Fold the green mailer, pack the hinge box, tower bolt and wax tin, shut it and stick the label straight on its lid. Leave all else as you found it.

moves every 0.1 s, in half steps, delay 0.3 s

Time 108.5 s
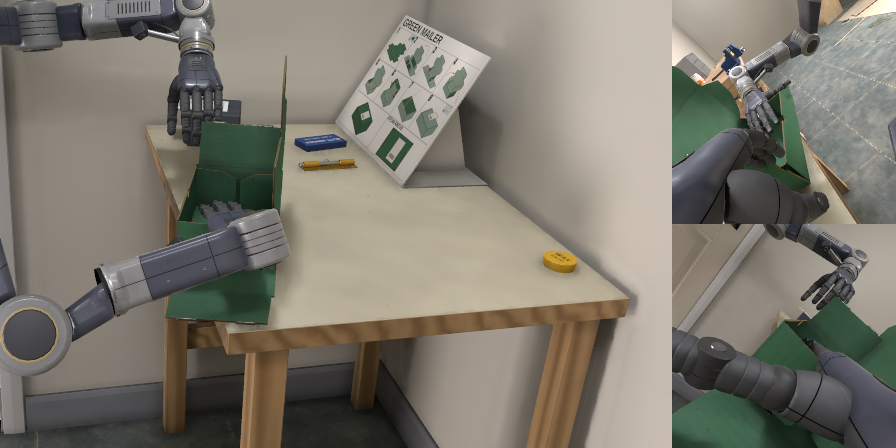C524 R467648543491589545470455584096t622502532i527644597m504654602r483645597l467621587e421634461 L445618610503599484481516597061t541480622i522403624m505405626r488399622l470398603e369584646

Rl491500498 L509506453484500498500m499488499r499490498l500505502
Rl492498502 L507516452483500496500m499486499r499492498l500502501
Rl496496504 L506524455486500497500m500486498r499494499e505528491
Rl502498504 L505532459491500499500m500487498l500500499
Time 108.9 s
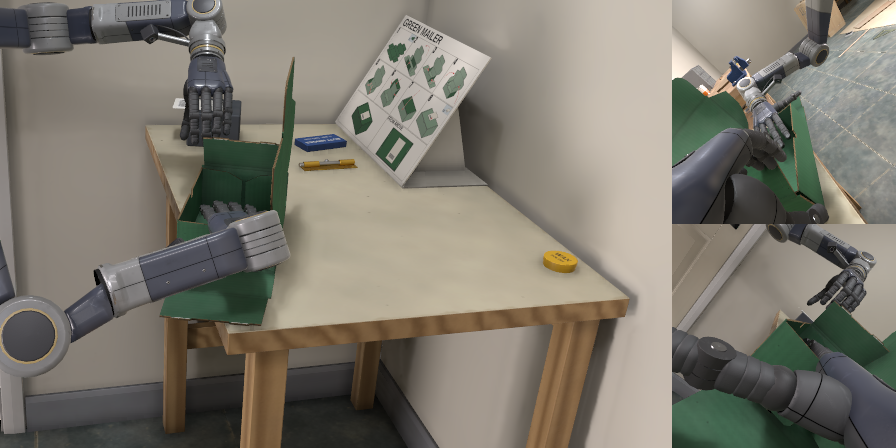C524 R467648543491589545470454584096t622501532i527644597m504654602r483645597l457625582e421634461 L450617599504596474483527595064t538483623i522406624m503402625r488393621l470407608e372588643

Rl510496507 L506540465497500499500m500488498r500500501l500501500
Rl508503498 L504544477t499500500i500501500m500494500r500504501l500501500
Rl508504495 L502542484503500501500m501500501r500506501
Rl507504495 L501534491505500502500m501504501r500506500l500502501
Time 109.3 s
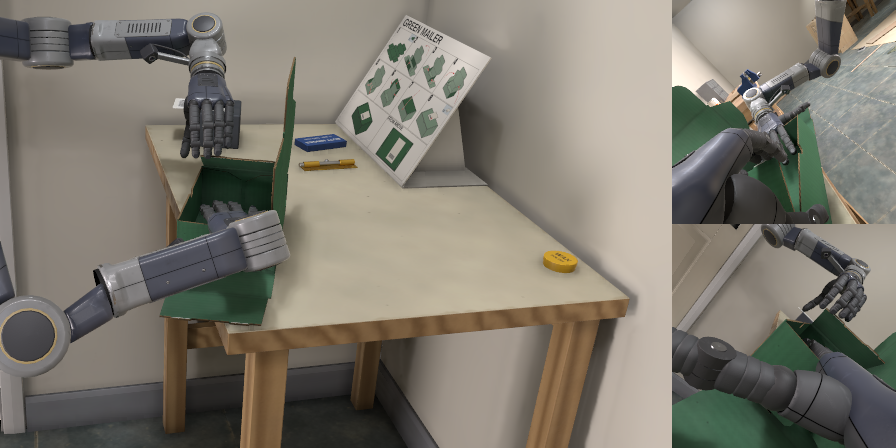C524 R467648543492589545470454584096t622501532i527644597m504654602r483645597l455622586e421634461 L451622590505594466484534593072t538483623i522406624m503387623r487387620l470407608e373594641

Rl505503495 L501522497504500500500m501506501r500505500
Rl499503496 L500512500504500500500i500501501m500507501r500505500l499502501
Rl492502496 Lm500507501
Rl491502496 Lm500507501r499505501
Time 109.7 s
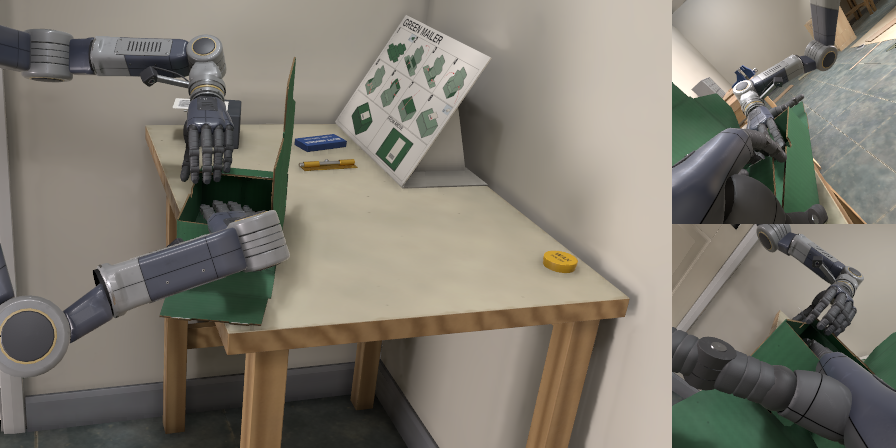C524 R467648543492589545470454584096t622501532i527644597m504654602r483645597l466624584e421634461 L452629587506595468484533593072t537483623i522406624m504385624r487392620l471407608e374597640

Rl491501496 Li500503501m500507501l499502500
Rl491501496 Lt487500502i499509502m500504501r500506502l501508501
R494514500l494502496 L506514504506504504500t478490501i499517501m500510500r501504501l501515501
R494512500l499503496 L514516507509508505500t480490501m500511500l501516501
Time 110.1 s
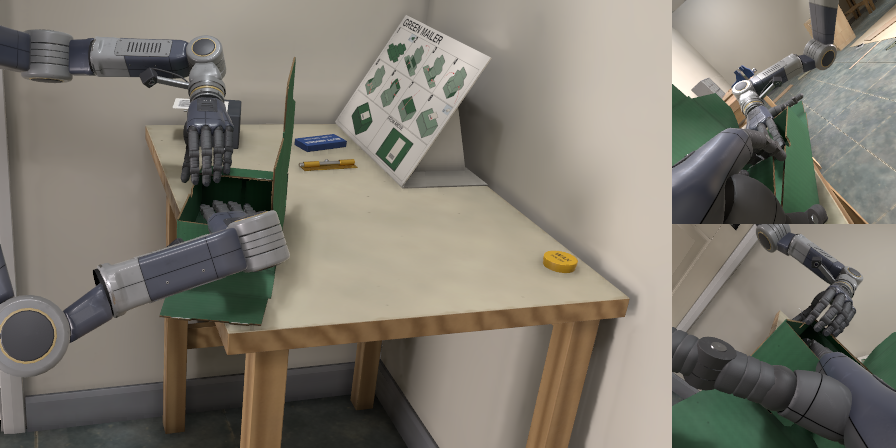C524 R467648543491589545470454584096t622501532i527644597m504654602r483645597l459626582e421634461 L452629587506594468484533593069t537483623i522405624m504394625r487394620l471408608e374597640

R494508502l507503496 L527522515513514506500t489491500i499516501m500511500l501514501
R494504502l509501501 L538528519517522506500t495492500m500507500l500513500e574460453
R496500501l509500502 L535534518525520507500t496492500m500497500l500513500
Rl509500501 L530538516531514507500t494505500i499518502l500512500
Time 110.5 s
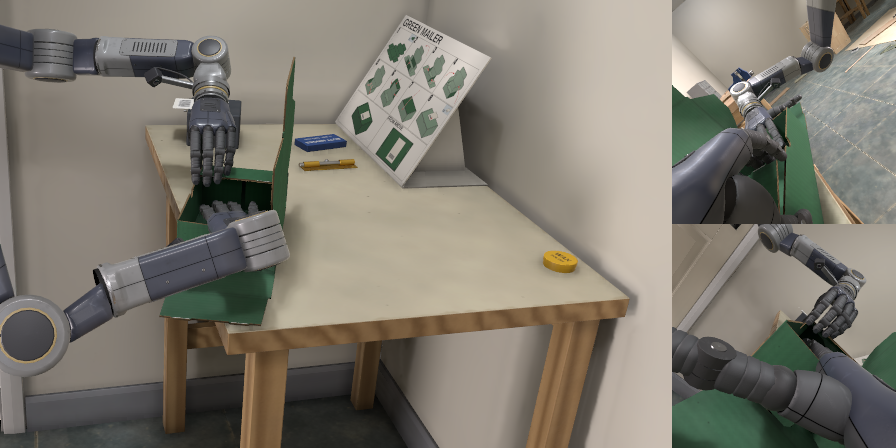C524 R467648543491589545470455584096t622501532i527644597m504654602r483645597l453628577e421634461 L454629588503595468488532594058t520478625i522405624m504405626r488398621l472421609e380595636

R501500502l504499502 L519546514535508507500i499519502l500513500
Rl498498503 L512556514540504508500i499520502
Rl495497503 L509566516542500507500l500508499
Rl495498502 L505504502498500501500t492501500i499510503r500501500l499489501
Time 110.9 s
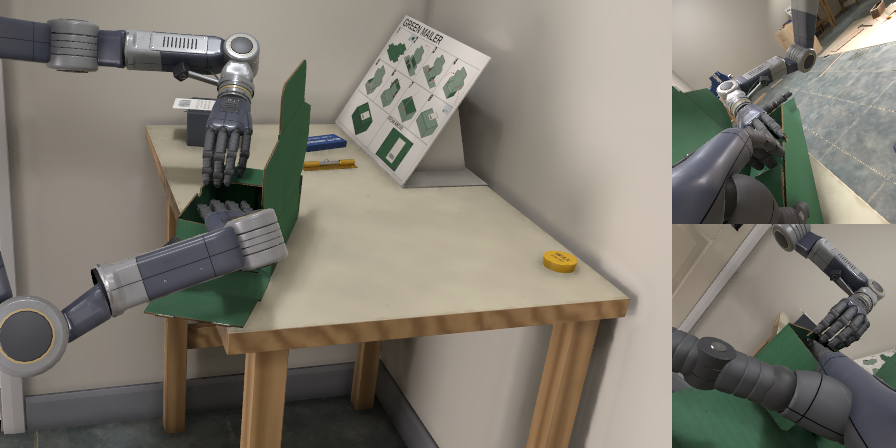C524 R466648543491589545470455584096t622501532i527644597m504654602r483645597l465628579e421634461 L459629590496597476501524597057t523474625i523399623m504404626r488398621l473429610e392587627

Ri502501499l498498502 L505506502494500500500t492498499i498513503m500501500l499477498
Ri501500499l499498502 Ll500477498
R497498499500500500500l500496504 Lr500502500
Rl499496505 Li499505501
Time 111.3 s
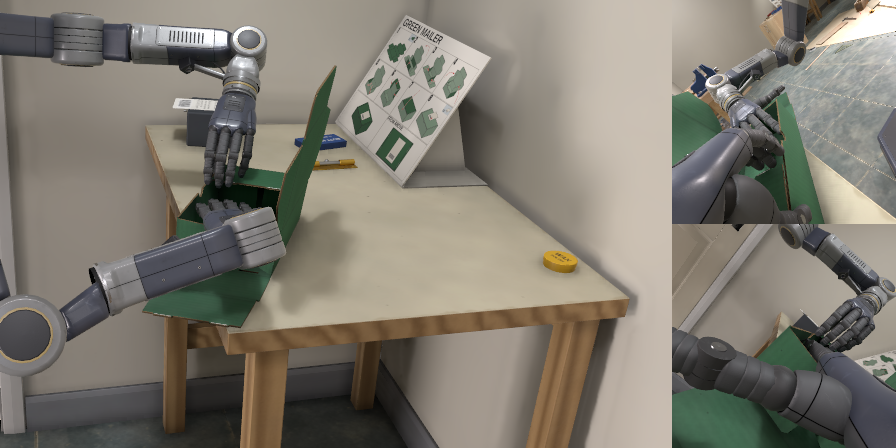C524 R467648544491589545470455584096t622501532i527644597m504654602r483645597l460625583e421635461 L461628591494597475503525597057t518476625i522405625m504403626r488399621l472421611e392587626

Rl500499502 L499512498511500500500t498491498i499509502m500503500r500503501
R497500499i500500501l500501499 L499532503522500502500t500479494i499515502m500506500r500505501
R497500497i500498503l501503497 L499554507535500506500t501470489i499522501m500509500r500506501e507490491
R497500497i501497504l501503496 L497574508542500507500m500508500r500505501e509494490
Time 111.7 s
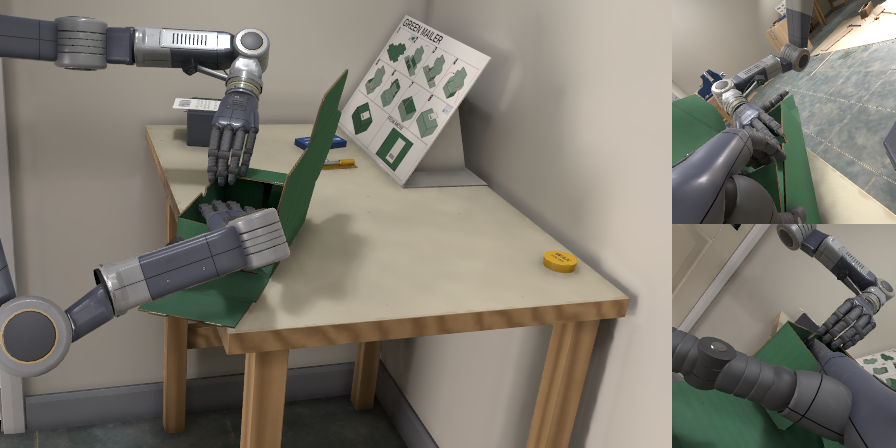C524 R467648544491589545470455584096t622501532i527643597m504654602r483645597l460621587e421634461 L461628591494598479503522598054t518474624i521405625m504405626r488400621l472409609e393586626

R504502500i504500501l500501498 L504502499500500500500t500485493i500527500m500507499l500502501e499502498
Ri506502498l499501498 L506504500496500500500t499494498i500529500m500507499r500504500l501504501
R505502502i507504494l499503496 Li499529500m500506499l501505500
Ri502503496l499503496 Lt499497500i499521498m500507499r500503500l500505500
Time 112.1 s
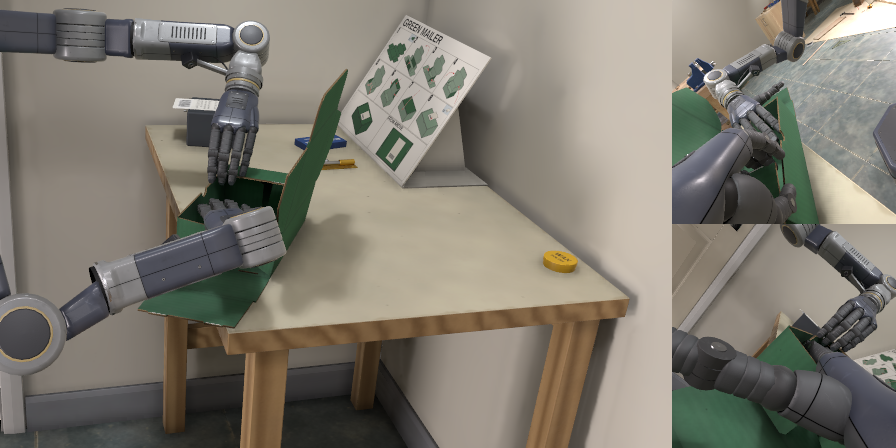C524 R466647543491589545470455584096t622501532i525641600m504654602r483645597l461624585e420634461 L460627591493599486503514599025t520447615i521402624m504412626r488403622l472409609e394583625

Ri498502497l499503496 Lt500495499i499516498m500507499r500504500l499506500
Ri495501499l498503496 L499520507515498500500t500494499m500507499
R498502501 L497542514524498501500t500494499i499514498m500506499r500503500l500505500
Ri498499501l499502497 L496568521534498504500t499495499i499515498m500505499r500504500l500505500
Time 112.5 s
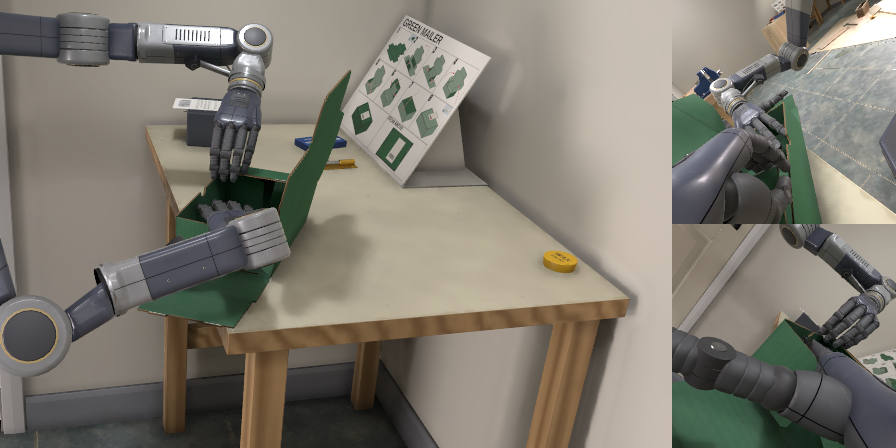C524 R467648543491589545470455584096t622501532i529645595m504654602r483645597l460625583e421634461 L461626590493598482503518598006t519442614i521424625m504420625r488408622l472416609e394584625

R499504503i501499502l501500500 L496594527539496506500i499515498m500505499l501505500e503508497
R504504505l501499502 L504504505500500500500t500497499i499516499m500505499r500504500l501503500
Rl501498503 L508504510494500500500r500504500l502503500
Ri500500499l501497504 Lt501495498i499511499m500505499r500504499l502503500
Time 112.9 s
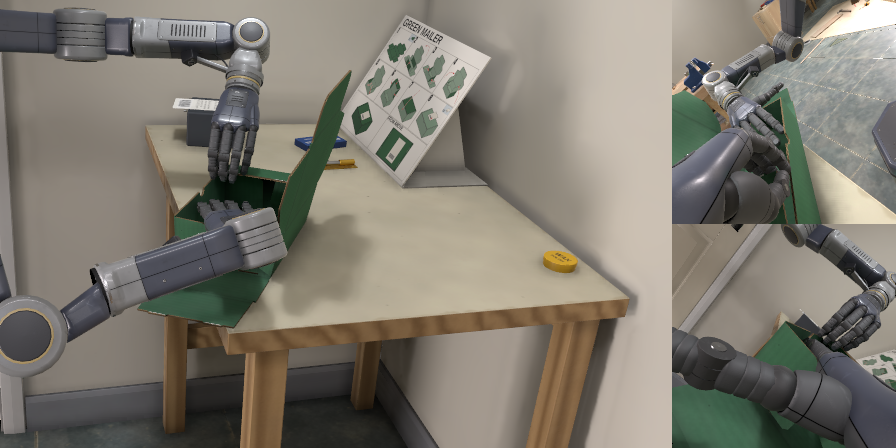C524 R465647542491589545470455584096t622501532i526644596m504654602r483645597l459627580e420634461 L460626589493600493503507600000t518436613i522426621m504424624r488412622l471419609e394581625

Ri500502498l501499502 Lt501493496i499511498r500504499
Ri500502497l501500499 Lt500493496m500504499r500505499
Ri501504495l500499500 Lt500492496i499512497m500504499r500505500l501503500
Rl500499501 L497526510512500502500i499512497m500504499
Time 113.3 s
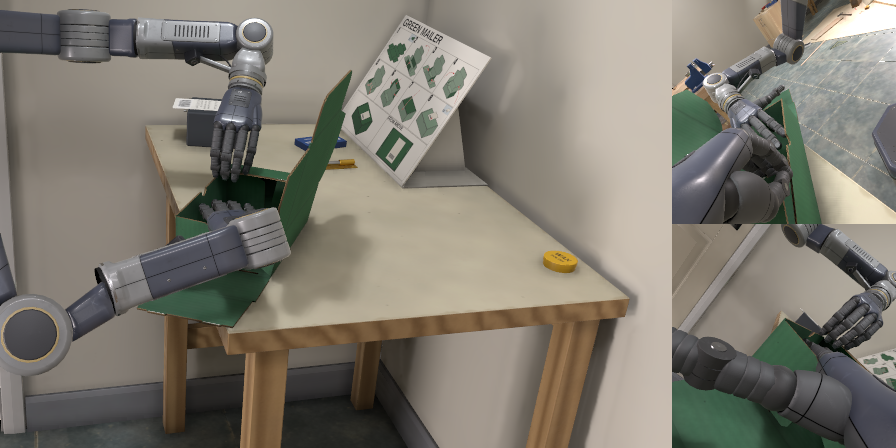C524 R467648544491589544470455584096t622501532i526643598m504654602r483645597l460624584e421634461 L461625590493599488503512599000t518438615i521431624m504427624r488417622l472422609e394582625

R498502501 L496552517520500503500t501490495m500504499r500504500
Ri500500499 L494582524528498506500i499513497m500505499r500504500l501503500
R500504500i500499501 L496612532533498508500r500504500e504520490
R507504506i500498502 L507506506498500501500r500504500
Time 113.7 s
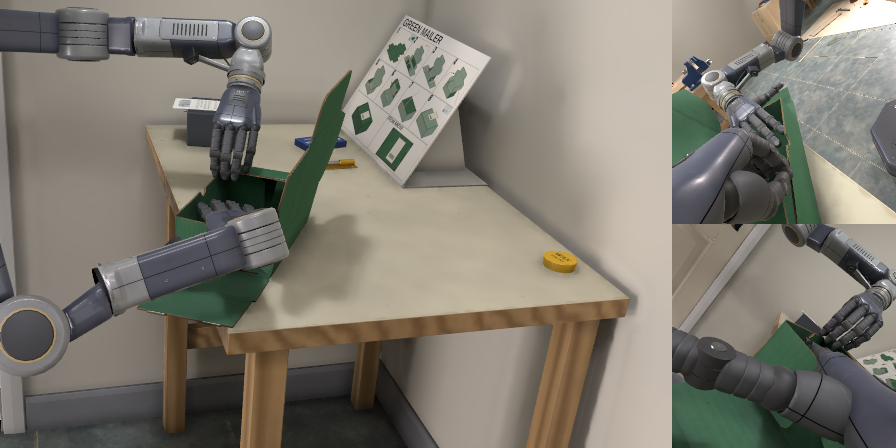C524 R466647543491589545470455584096t622501532i527647593m504654602r483645597l460623584e420634461 L461625590494600493504508600000t517437615i521432623m504429624r488420621l471424609e394582625

Ri500498503 Lr500505499l503503500
R501502504l500499501 Lt502490494l502503500
Li499514497r500505499
Ll502503500
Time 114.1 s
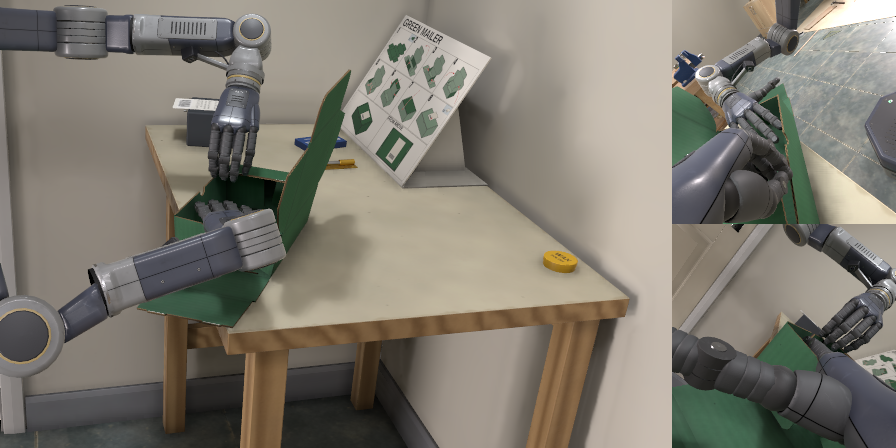C524 R467648543491589545470455584096t622501532i527645595m504654602r483645597l460623585e421634461 L462625590493599492504509600000t517437616i521432624m504431624r488422622l471426609e395582624

hold
Lt502488493m500503499
L499508503t501497499i499508499m500498500r500500501l502499500
L499506503t498529510i500488504m500483503r500487502l501489500
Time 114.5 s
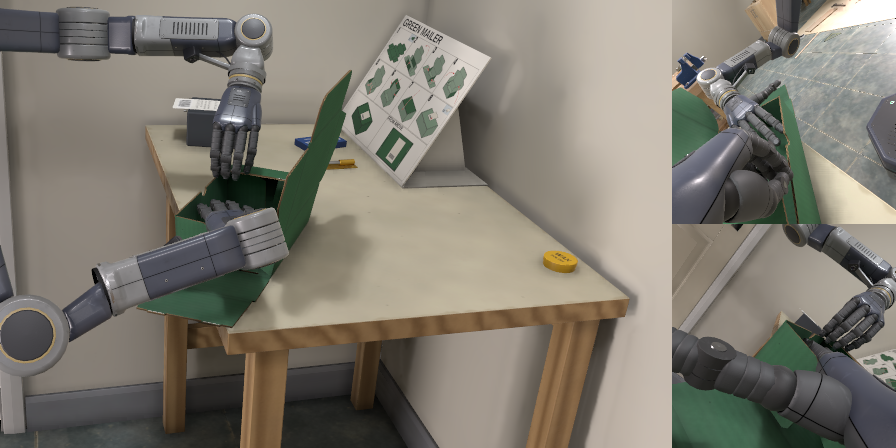C524 R466648543491589545470455584096t622501532i527644597m504654602r483645597l460622586e420634461 L462625589494600493505507600000t517438616i521433624m504432624r487424621l470427609e395582624

R498500501 L498500501t498554511i500467502m500473503r500481502l501477497
R498498501 L497496499t496565507i500461499m500471502r500478500l499474495
R498494501l500501499 L497486497t499556499i500466495m500478499r500484498l501481494
R500490500 L497476503t500552491i500488497m500486498r500487498
R498488501 L497454499t501526493l501495497e504470499
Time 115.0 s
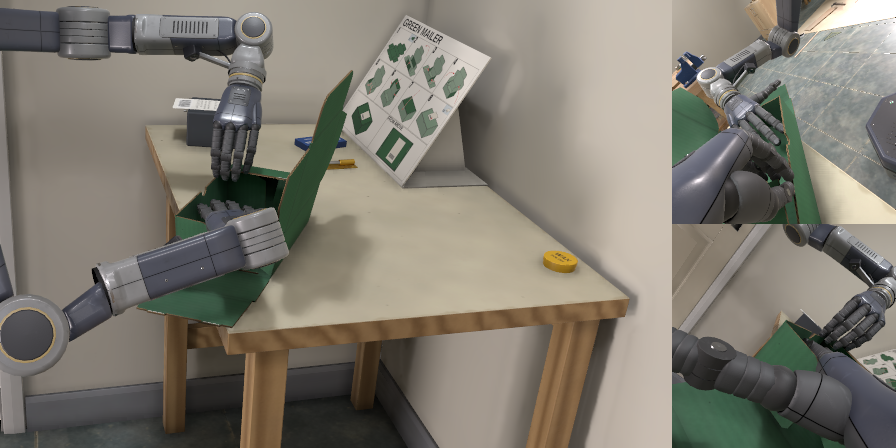C524 R466648543491589545470455584096t622501532i527644597m504654602r483645597l460622586e420634461 L462624589494600493504507600034t516462626i521414628m504412627r487409624l471411608e395581624

R496486500 L497440497500498500500t500507498
R496476495499504503500 L494444496501488497500t500495502
R494462490495508504500 L493460492501474497500i500501500l501500500
R491454478491518506500 L490478491501460497500
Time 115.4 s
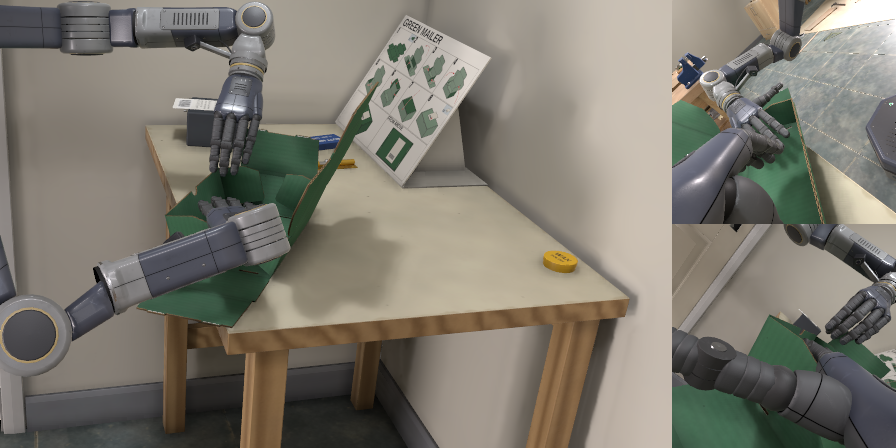C524 R467646543491589544470455584096t622501532i527644597m504654602r483645597l460623585e421634460 L462617589493600494504506600096t516519620i521394624m504394626r487394622l472397603e395576625

R491452462489528504500 L487492488500448496500l500501501
R491458441484538504500e467498466 L486500486500442496500l499500500e440506554
R491466419481546501500e456502459 L488502486500440496500e443496546
R491474409477546501500e458502461 L487504484500440496500e448488538
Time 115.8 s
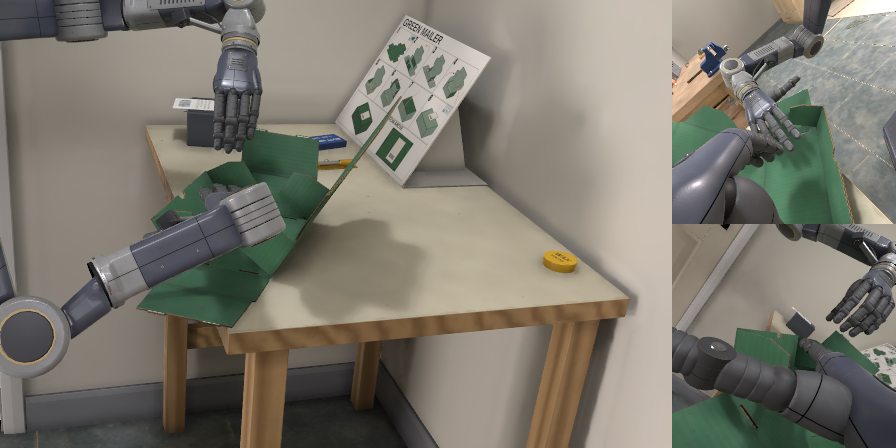C524 R466636538493591540484459590096t622501532i527644597m504654602r483645597l460623585e419634457 L460610587497600494475505597096t516513623i521395624m504394625r487393622l472396602e386576634

R491478402473542502500 L487502484500440496500l500498499e455476529
R494494410474536504500 L488500486500438496500
R496518426478532504500 L488502486500438496500
R498546451484524504500 L490504485500446496500
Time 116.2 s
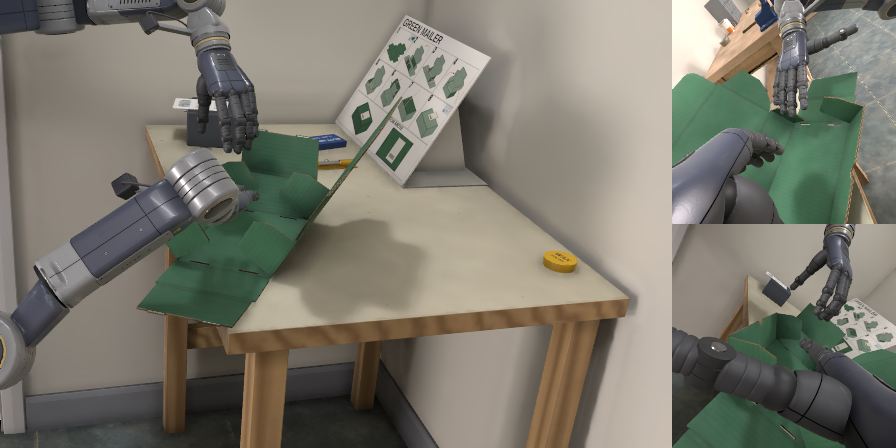C524 R464630521503596527513473595096t622501532i527644597m504654602r483645597l460623585e410633448 L458610584502600495439505579096t516513623i521395624m504394625r487393622l472398604e374572643

R500574474491518504500 L490508487501454497500e497448493
R500582489494512502500 L494516491500468500500e503466492
R499572496496506500500 L499524496500484500500e507492495
R498558501 L500530500e509508496
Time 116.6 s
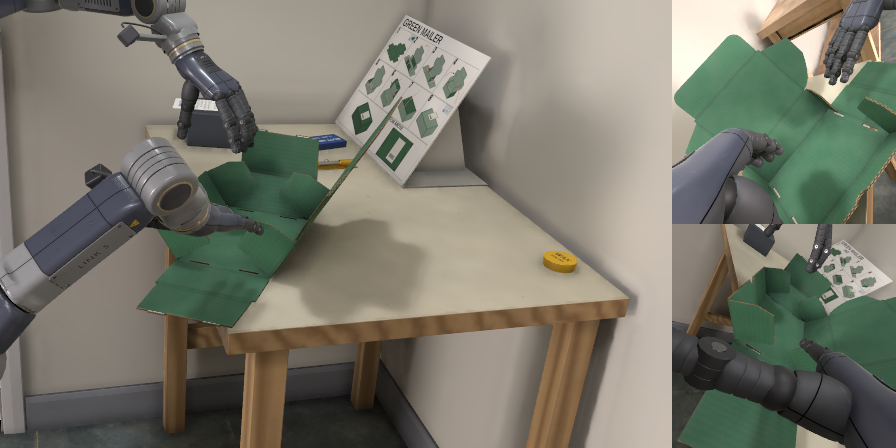C524 R464637506504599512535487593096t622501532i527644597m504654602r483645597l460623585e400638449 L456611581507600499411507546096t516513623i521395624m504394625r487393622l472396602e370561644

R498544501500502500500 L500530500e506514500
R497530499 L500524500501500502500
R497524499498500501500i500501499m500497503 L500516500
R500520500i500502497m499495505r500498502 L500510500
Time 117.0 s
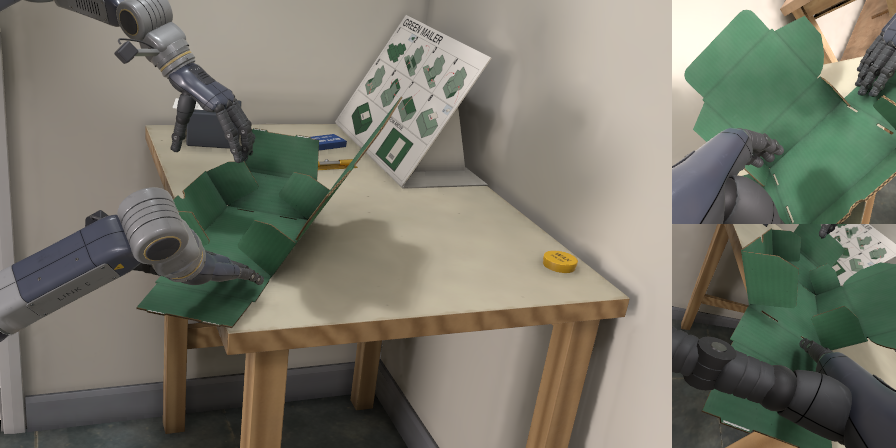C524 R464652505504599510539489591096t622501532i527644597m504654601r483645597l460623585e391643455 L457617581507600500407507536096t516513623i521395624m504394625r487393622l472396602e371561644

Ri500503495m499493509r500495505
R499512503i499504495m498489512r499493509
Rm498490512r499493508
R498512501i500503495m497489512
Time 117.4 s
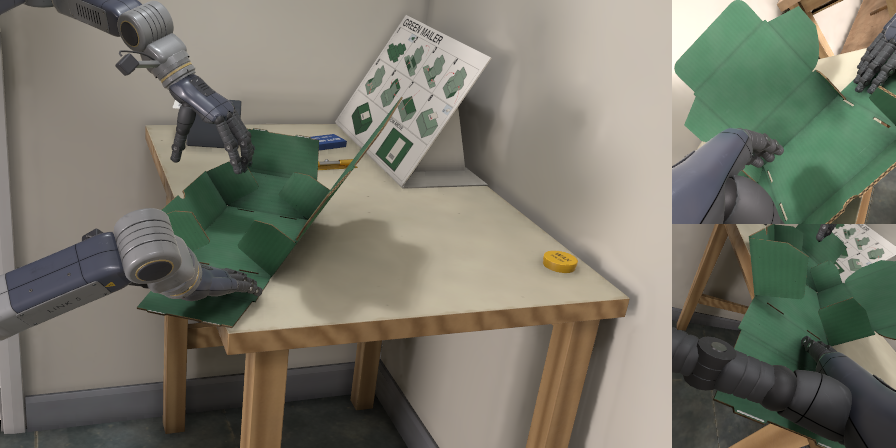C524 R464655505506599513539486591096t622501532i527646593m505658596r483647594l460623585e389644458 L456620580506600500407506536096t516513623i521395624m504394625r487393622l472396602e372562643

Ri500496505m498489512r499496505
Ri500494508m498489512r498504495 L500504500
Rr499504495 L500516500499500503500
Rm499490511r500504495 L502530499
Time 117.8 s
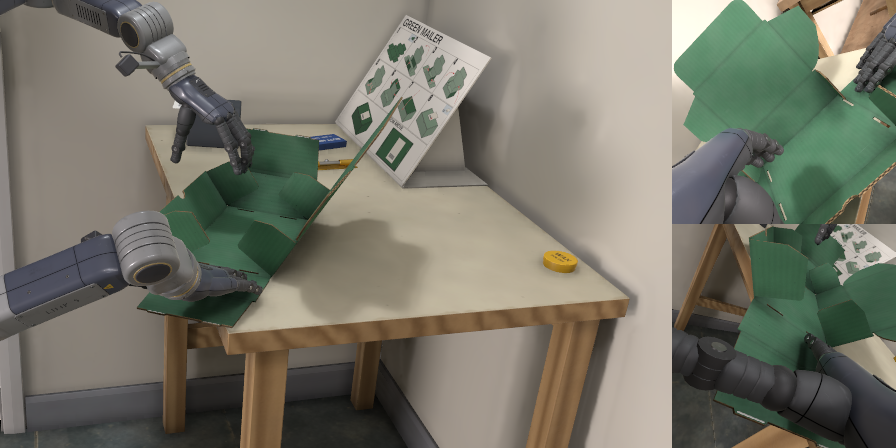C524 R464654505508599514539484591096t622501532i527649589m504656599r482645598l460623585e388645458 L456620581506600500407506536096t516513623i521395624m504394625r487393622l472396602e372562643

R499514498i500497505m500489512r501503495 L502550499499500503500e508522499
R499516498i501495507r501500500 L499568498500500504500e510526498
Ri501492509m500489512 L501570497500500504500
Ri501493508 L502564499500500504500
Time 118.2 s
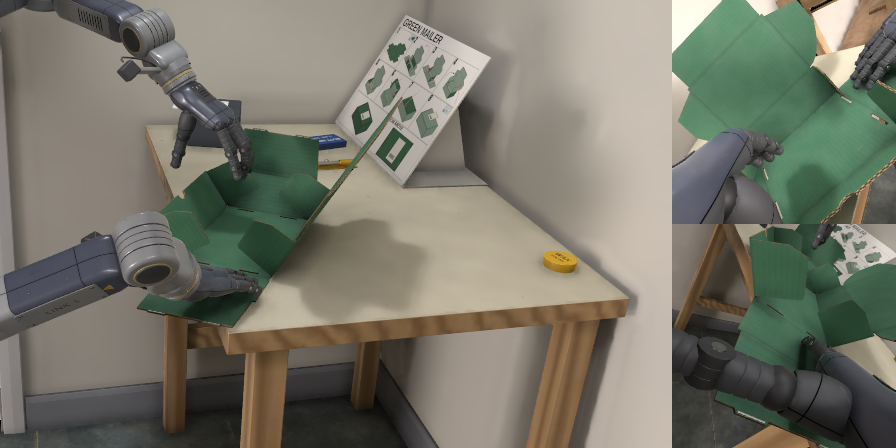C524 R464655505507599514539484591096t622501532i527646594m504657597r481649593l460623585e388645458 L457627581505600499407505536096t516513623i521395624m504394625r487393622l472396602e373566643

Ri500497504r501500500 L502548499500500504500
Rr501500500 L504532499501500504500
Ri499499502m498489512r500500499 L504524499501500504500
Ri499502497m498489512r499502497 L501520497501498504500
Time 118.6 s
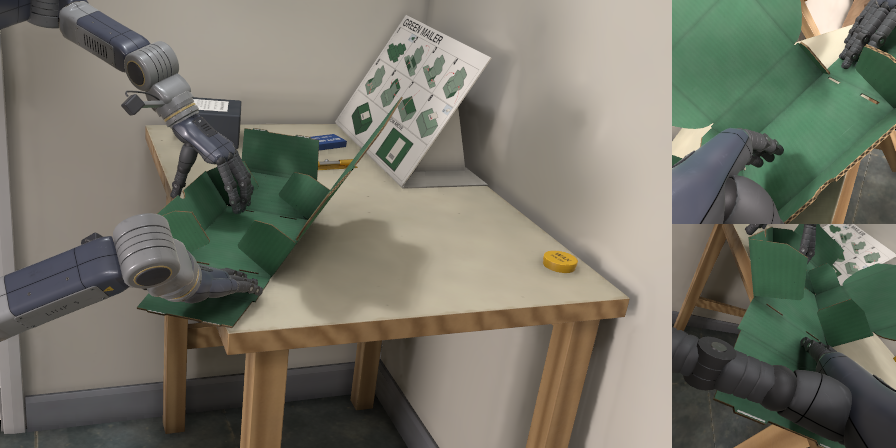C524 R464655505507599515539484591096t622501532i528645595m505657598r482648594l460623585e388645458 L457641580501600499407501536096t516513623i521395624m504394625r487393622l472396602e376573642

R502514499488496507500i499504495m497489512r499504494 L497516497501496504500e507498495
R508514499490492506500 L492516497501494504500t500497501e507494495
R514514499490490506500i501503495m499489512r500504494 L489516494501490504500t500497501
R516514498490488506500i501498502m500489512r500500501 L484516491500486506500t500497501
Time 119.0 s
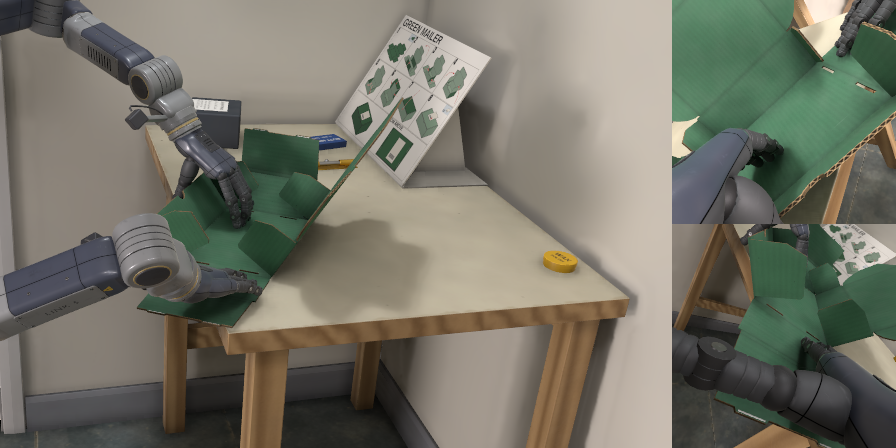C524 R464655505507599514539484591096t622501532i526646594m504657597r482648594l460623585e389644458 L457643580500600499406500535096t515514622i521395624m504393625r487393622l472396602e377574641

R519514499490486506500i500495506m500490512r501498503 L479514491500486506500t500497501m501504502
R520512503488486507500i500495507m499490511r501496506 L477514492500486506500t500499500m501506502
R520512503488486507500i500496506m496491511r501495506 L477512492501486508500t500501500m502509503
R519512503488486507500i499494508m494490512r500497503 L477512492501488508500m502512503
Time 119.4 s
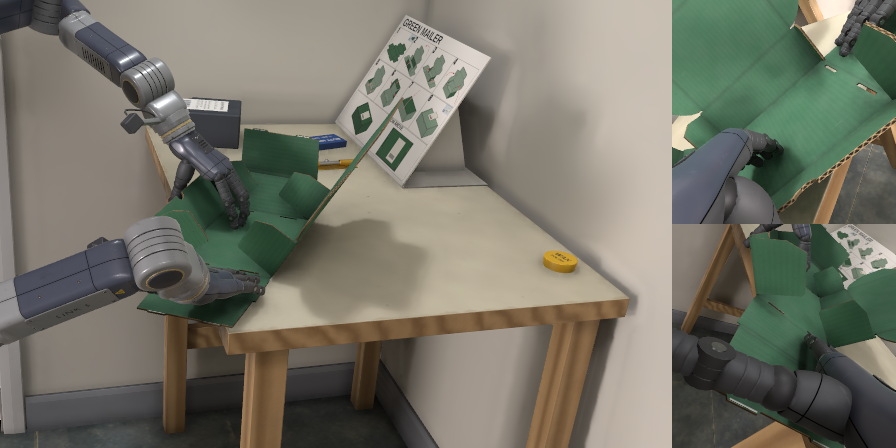C524 R467655504507599515531484594096t622501532i527648591m506657596r482650590l460623585e394642453 L455643579501600499404501527096t515512623i521395624m503388624r487393622l472396602e377573642

R519514505488488507500i498491510m492490511r500499501 L477512492500488506500m502514504
R519514505487488505500i497493508m490489512r500496504 L477512490500486506500m502516504e509498494
R521514504487488505500i497494507m490489512r500493507 L477512492501486508500m503517503e510496494
R521516504487488505500i497494506m490489511r500492509 L477512492501486508500m502518503e510498494
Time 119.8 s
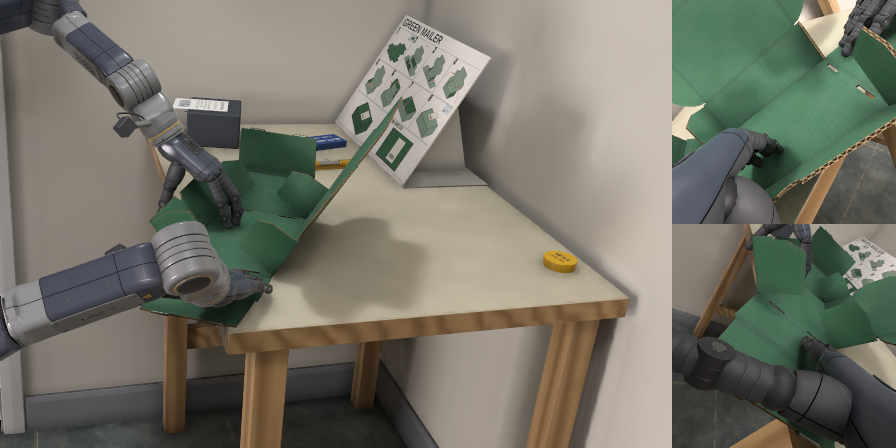C524 R471655504504599516519483597096t622501532i528645595m506657597r482647594l460623585e401638450 L451644577502600499401502516096t515512623i521394624m503386624r487393622l472396602e377574642

R522516506484490504500i496496505m491488512r500493508 L477512492499486509500m502519503
R522516506484490504500i497497503m493488512r500495506 L479512491499486509500m501518503
R522518506485490506500m495489511r501495505 L479514491499486509500m501517503
R523518508485490506500i499502498m498489512r502496505 L479514491499486509500m500516503
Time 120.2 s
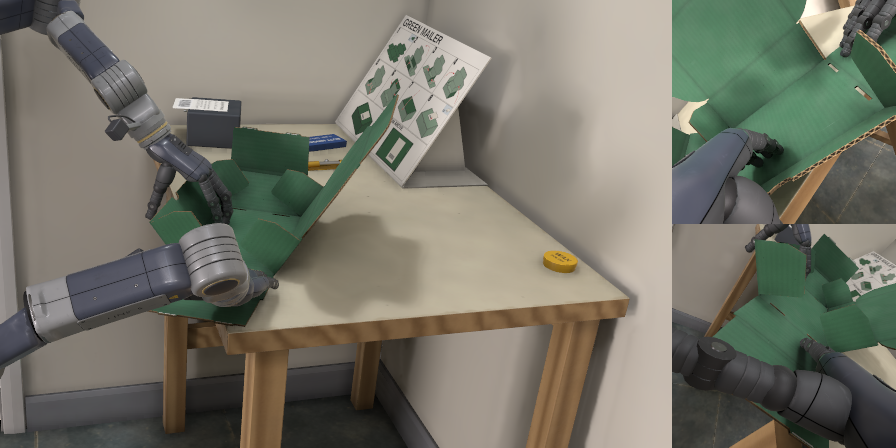C524 R475655505503598517509483598096t622501532i527644597m502655600r482644598l460623585e408635448 L448643575502600500400502507096t515512623i521394624m505389624r487393622l472396602e378574641

R521518509484490504500i499501498m500489511r503497504 L479514491499486509500
R520518512484490504500i500500499m502489512r503498503 L479516491499486509500
R520516512485488506500i502500499m502489512r503497504 L479516491499486509500m499510502
R518514512484488504500i503498503m501489512r501498502e546470501 L479516491499486509500
